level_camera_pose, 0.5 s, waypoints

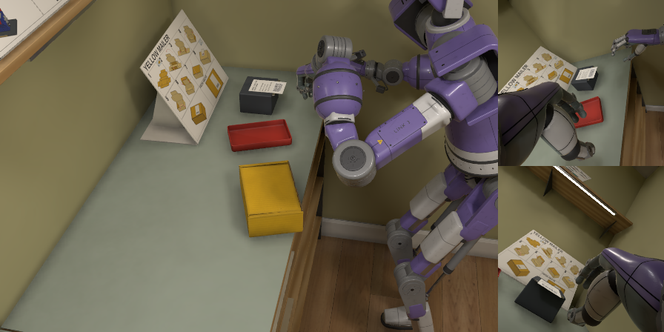R 208 988 1746, -80 57 20, -56 -82 14, 42, tips 15 18 125, 24 75 125, 6 75 125, -10 40 66. L 144 870 1415, 0 100 0, 47 0 -88, 43, tips 15 -18 124, 24 -76 125, 6 -76 125, -10 -40 66. Base. Camera 1921, -2 61 79, 100 4 0
R552747686420557520444418514042t500500500i500500500m500500500r500500500 L536717604500600500547500412043t500500500i500500500m500500500r500500500 B500500500

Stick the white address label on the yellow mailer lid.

R540749682420557520445418514031t500503499i500497500m500497500 L536718604500600500547500412042m500500501
